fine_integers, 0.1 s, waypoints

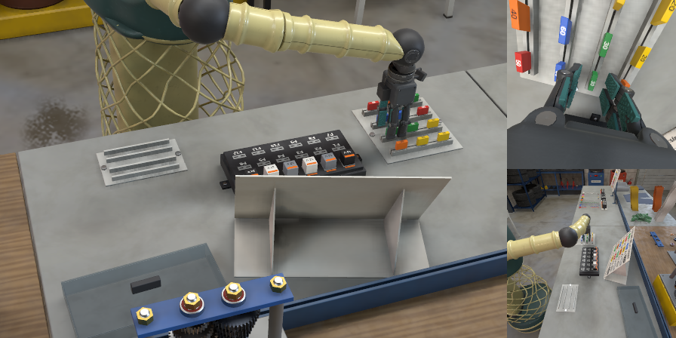R 776 190 50, -1 0 -100, 96 -26 -1, 43. Base. Camera 1934 -1038 1336, -62 43 -66, 56 83 2
77588,18992,4977,-24960,-19037,103,4341,0,0,0

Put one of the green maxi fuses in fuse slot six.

77572,19078,4312,-24993,-18993,69,4341,-7,0,-4
